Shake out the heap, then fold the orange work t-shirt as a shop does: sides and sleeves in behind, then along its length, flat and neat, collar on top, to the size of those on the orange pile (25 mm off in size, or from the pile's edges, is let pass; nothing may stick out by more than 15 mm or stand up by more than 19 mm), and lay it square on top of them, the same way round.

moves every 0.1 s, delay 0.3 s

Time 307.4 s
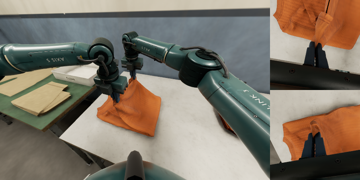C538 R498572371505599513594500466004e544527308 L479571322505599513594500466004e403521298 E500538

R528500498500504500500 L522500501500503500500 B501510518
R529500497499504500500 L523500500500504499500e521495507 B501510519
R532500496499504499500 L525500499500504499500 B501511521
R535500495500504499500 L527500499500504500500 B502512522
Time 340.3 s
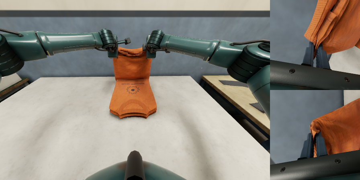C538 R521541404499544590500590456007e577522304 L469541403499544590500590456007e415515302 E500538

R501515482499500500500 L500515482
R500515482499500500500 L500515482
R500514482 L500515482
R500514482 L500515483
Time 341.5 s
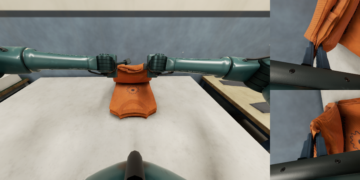C538 R521559381499546589500589454007e589529301 L469559381499546589500589454007e404519298 E500538

R500505495 L500505495
hold
hold
L500500500
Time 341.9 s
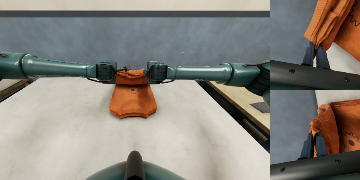C538 R521565376499546589500589454007e591531300 L469564375499547588500588453007e403521298 E500538

hold
R500499500500500500500
hold
hold
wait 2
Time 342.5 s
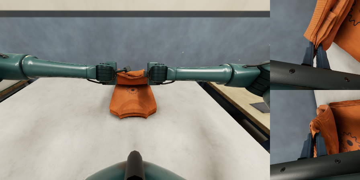C538 R521565376499547588500588453007e591531300 L469565375499547588500588453007e403521298 E500538

hold
R500503497 L500503496
R500507493 L501507492
R501512488 L501512488
R501515484 L501515486
R501516483e502504499 L500517483
R501517483499500500500 L501517483
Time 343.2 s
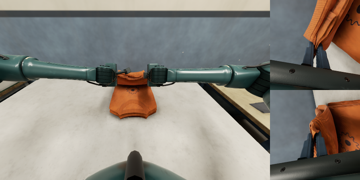C538 R521567374499546589500589454007e591532300 L470567373499547588500588453007e402522298 E500538

R501516483 L501517483
R501517483 L501517483e499506501
R501517483 L501517483e501506502
R501517483 L501518483e500508502
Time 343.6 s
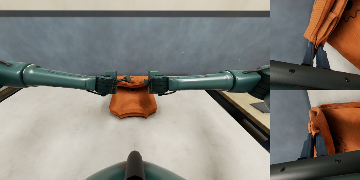C538 R522573367499547588500588453007e593534300 L470574366499547588500588453007e401525298 E500538

R501517483 L501518484e499508502
R501517483 L500518484
R500517483 L501517484
R500517484 L500517484
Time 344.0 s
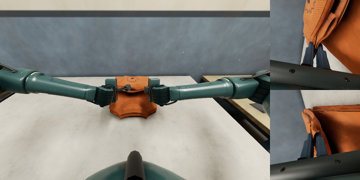C538 R522581360499547588500588453007e594537299 L470581359499547588500588453007e401528299 E500538

R500515487 L500514487
R500510491 L500510491
R500505495 L501506495
R500502498 L500502498
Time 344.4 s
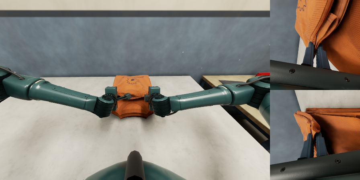C538 R522588353499547588500588453007e594542299 L470588353499547588500588453007e402532300 E500538

hold
hold
hold
hold
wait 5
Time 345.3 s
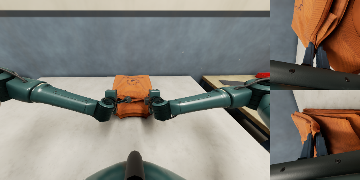C538 R522590352499547588500588453007e594544299 L470590351499547588500588453007e402534300 E500538

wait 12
R501501498 L500501498
R501502497 L501502497
R501504495e499495501 L501503495500501499500
R501505494500501499500e496493503 L501504493
R501505493e495493503 L500505492
R501506492e495491503 L500506492
R501506492e494489503 L501506493e505496503
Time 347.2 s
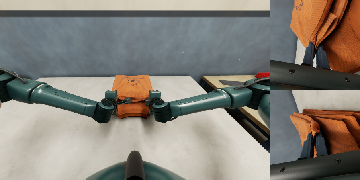C538 R522591350499547588500588453007e594544299 L470591350500547588501588453007e402535300 E500538

R500506493e494491502 L500505493e509491504
R501505494e495492502 L500504495e507492503
R500504495e496493502 L500503496e505494502
L500502497
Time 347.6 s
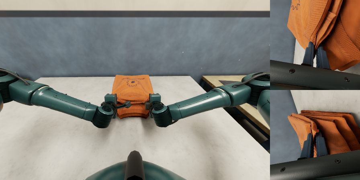C538 R523593347500547588501588453007e592540300 L470594347500547588501588453007e402535301 E500538

R500503498
hold
hold
hold
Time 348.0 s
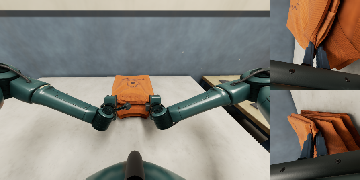C538 R522594346500546589500589454008e590537301 L470594345500547588501588453007e405532302 E500538

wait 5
R500500499498500500510 L500498501500500500510
R500498500498499500516 L500495502500499501516
R500497500498499500500 L500494502499499501500
R500497499497500500508 L501494502499500500510
R500496498497500500500 L500495500499500500500
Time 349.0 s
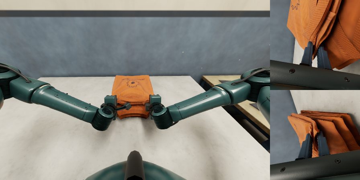C538 R522593346500547589500589453018e590537301 L470594345500547588501588453016e405532301 E500538

R499498497 L500496498499500500500
R500498499 L500498499499500500500
R500499500
hold
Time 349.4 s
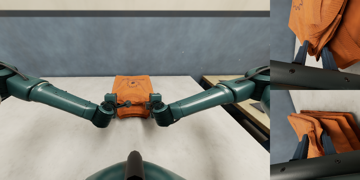C538 R523592346500549587501587451030e591535301 L470592346499548588500588452030e404531301 E500538

L500500500
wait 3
R500500495499500500500 L500500495499500500500
R500500490497500500503 L500500490498500500500
R500499484496500500503 L500499483496500500500
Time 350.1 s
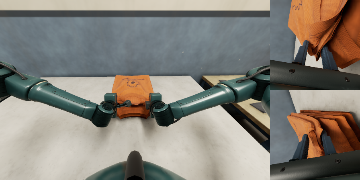C538 R522591346499549587500587451030e591535301 L470591346499549587500587451030e404530301 E500538

R500499479495500500500 L500498479495500500500
R501498476494500500500 L500498476494499500500
R501497476493500500500 L500497475493500500500e500492498
R502496476492500500500 L500496476492500500500
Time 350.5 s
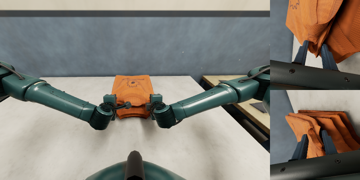C538 R522591341499553585500585447032e592534300 L471591340500552585500585448030e404530301 E500538

R502495477492500500500e502491497 L499495477491500500500
R503493480491500500500e504488495 L498492480490500500500
R504490484490500499497 L496489483490500500500
R505484487490501499500 L495484486490499500500
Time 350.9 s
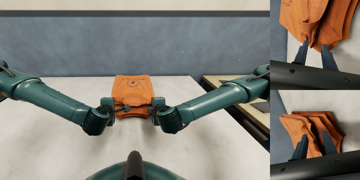C538 R523590331499561579500579439033e593533299 L470590330499561579500580439030e403527300 E500538

R506480489490501500500 L494481488490499500500
R507479492490500500500 L493480492490500500500
R507480495490500500500 L494480496490500500497
R506481499490500500500 L494481500490500500500
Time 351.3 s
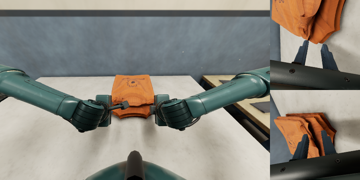C538 R524584324500572570500570428030e596527297 L469584323499571570501570429030e399522296 E500538

R506481503490500500497 L494481503490500500500e489488487
R507481506490500500500 L492481505490500500500e490489487
R507482508491500500500 L493482507490500500500
R506486508492500500500 L494486508492500500500
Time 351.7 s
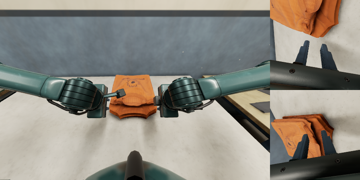C538 R527576322499581559500559419028e601521291 L466576322499581559500559419027e394516290 E500538

R504489508494500500500 L495489507494500500500
R502494505 L497494504
hold
hold
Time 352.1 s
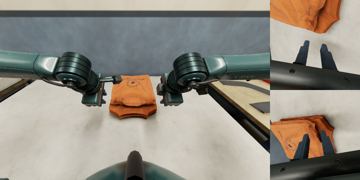C538 R530570325499588548500548412027e604519288 L463570325500588548500548412027e390514286 E500538

hold
R500500500499497498500 L500500500499502501500
R500499500498494497497 L500500501499506502497
R499498501498490496500 L501499501498510504500
R499498501498488495500 L501499501497512505500
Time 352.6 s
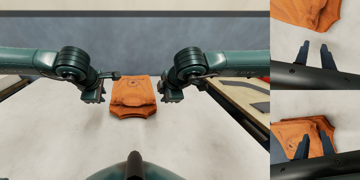C538 R530569326499588547501547412027e604519288 L463568325499588547500547412027e390514285 E500538

R499498501497486494500 L502498501497514506500
R498498500497486494500 L502498501497514506500
R498498500497485494500 L502498501497514506500
R498498501497486494500e497496501 L502499501496514506497
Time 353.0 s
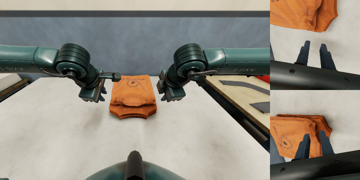C538 R530568327499590543517543411024e604518288 L463568326501590544484543411024e390514285 E500538

R498498501497486494500 L503499502496514506500
R497498501497486494497 L503499501497514506500
R497499500497486494500 L503498501497514506500
R497499500497486494500 L503499501497514506500
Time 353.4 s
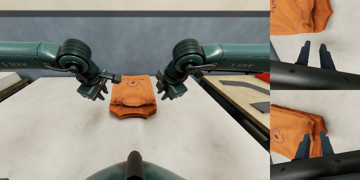C538 R529567327498592539538537415024e603518288 L464567326501592539463537415021e390514286 E500538

R497499501497486494500 L503499502497514506500e506496503
R497499501497486494500 L503499501497514506500
R497499500497485494500 L503498501497514505497
R497498500497485495500 L503499501497514505500
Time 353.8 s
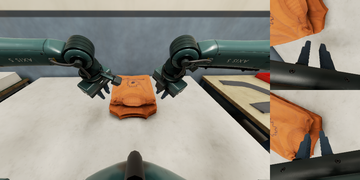C538 R528567327499594534558529424021e601517290 L465567327501594535443529423021e392513287 E500538

R496498501498485496497 L503499501497515505500
R495499501498486496500 L504499502498515504500
R495499501498485496500 L505499501498515504500
R495499501498485496500e495497502 L506499501498515504500
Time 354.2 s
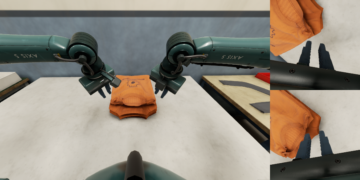C538 R527566327500595530575520437021e599516291 L467566327500595531426521436018e394512289 E500538

R495499501498485496500 L506499501498515504500
R494499501498485496500 L506499502498514504497
R493499502498485496500 L506499502498515504500
R493499502499485496497 L507499501498515504500
